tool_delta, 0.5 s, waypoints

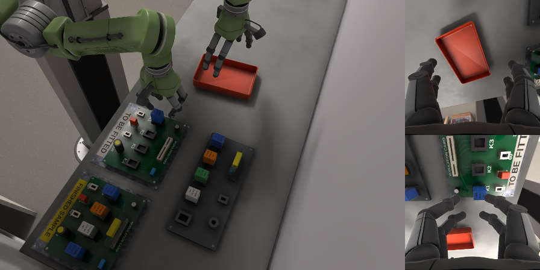R -73 673 479, 2 100 5, -92 0 40, 43, tips 18 -29 147, 18 30 147, -18 21 145, -18 -21 145. L 99 638 631, 0 100 0, -66 0 -75, 126, tips 18 74 147, 18 -74 147, -18 -74 147, -18 74 147. Base. Camera 766, 4 87 50, 100 -4 0

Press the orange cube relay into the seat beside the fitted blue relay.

R547358488500447500501t500500500i500500500m500508502r500492502 L501500501 B500500500
